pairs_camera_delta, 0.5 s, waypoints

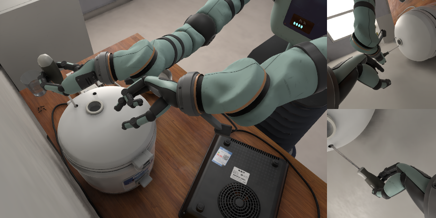R -239 -80 538, -83 -38 40, -54 73 -42, 23, tips 13 20 104, 21 55 106, 6 56 105. L -68 10 429, -81 56 16, 41 74 -54, 15, tips 13 -20 104, 13 -59 105, 5 -37 62. Camera 778, 1 -59 -80

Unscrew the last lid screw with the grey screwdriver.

R: position x=+7 y=-6 z=+7 rotation rx=-2.3 ry=-11.7 rz=-14.5 grip=-14 thumb thumb_x=+4 thumb_y=+18 thumb_z=-5 index index_x=-2 index_y=-9 index_z=-3 middle middle_x=-1 middle_y=-8 middle_z=-3 | L: position x=+0 y=+0 z=+1 rotation rx=+0.0 ry=-0.2 rz=+0.0 grip=+1 thumb thumb_x=+0 thumb_y=+1 thumb_z=+0 index index_x=+0 index_y=+0 index_z=+0 middle middle_x=+0 middle_y=+1 middle_z=+0
